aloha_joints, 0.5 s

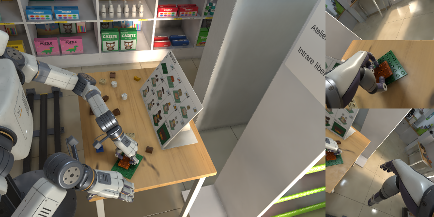R joints 117 93 -88 136 -95 84 -136, 390 -345 266, 0 0 -100, 100 0 0, 96, tips 15 -12 123, 21 106 124, 4 106 125, -13 107 122, -28 104 102. L joints 52 14 -71 103 32 -75 40, 488 -93 14, -1 0 -100, -78 63 0, 20, tips 17 -22 107, 17 -70 107, 6 -45 63, -10 -42 56, -22 -42 51. Torso joints 560. Base. Camera 364 -708 1035, 26 64 -72, 96 -25 12
[0.911, 0.242, -1.237, 1.799, 0.567, -1.317, 0.690, 0.21, 0.017, -0.022, 0.107, 0.017, -0.070, 0.107, 0.006, -0.045, 0.063, -0.010, -0.042, 0.056, -0.022, -0.042, 0.051, 2.047, 1.627, -1.535, 2.382, -1.660, 1.472, -2.381, 1.00, 0.015, -0.012, 0.123, 0.021, 0.106, 0.124, 0.004, 0.106, 0.125, -0.013, 0.107, 0.122, -0.028, 0.104, 0.102, 0.560, 0.000, 0.000, 0.000]

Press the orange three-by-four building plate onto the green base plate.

[0.918, 0.246, -1.254, 1.792, 0.573, -1.299, 0.692, 0.05, 0.018, -0.031, 0.103, 0.019, -0.060, 0.103, 0.006, -0.045, 0.063, -0.011, -0.042, 0.056, -0.021, -0.041, 0.052, 2.048, 1.626, -1.535, 2.381, -1.660, 1.472, -2.381, 1.00, 0.015, -0.012, 0.123, 0.021, 0.106, 0.124, 0.004, 0.106, 0.125, -0.013, 0.107, 0.122, -0.028, 0.104, 0.102, 0.559, 0.000, 0.000, 0.000]
